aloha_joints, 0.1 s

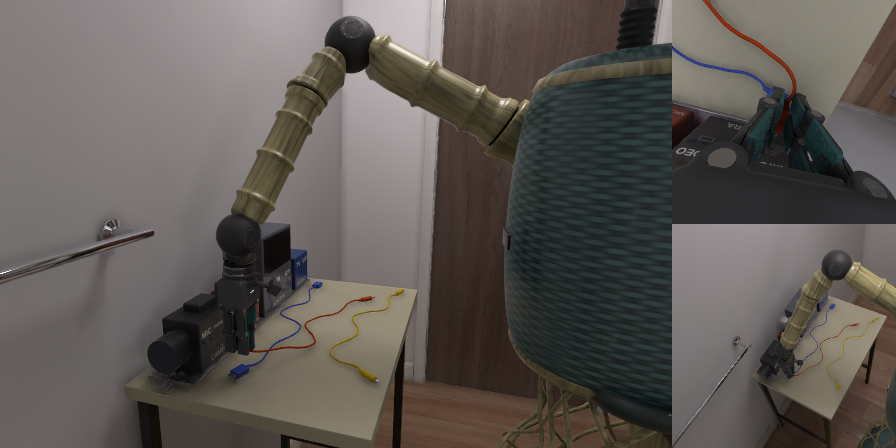R joints 123 0 29 102 -51 -32 64, 701 31 79, 3 1 -100, 4 100 1, 12. Torso joints 814. Base. Camera 311 733 495, 25 -95 -20, -97 -26 0
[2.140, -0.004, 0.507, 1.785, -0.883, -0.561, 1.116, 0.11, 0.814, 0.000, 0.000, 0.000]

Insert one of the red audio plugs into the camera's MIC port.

[2.130, 0.000, 0.512, 1.763, -0.877, -0.576, 1.101, 0.00, 0.813, 0.000, 0.000, 0.000]
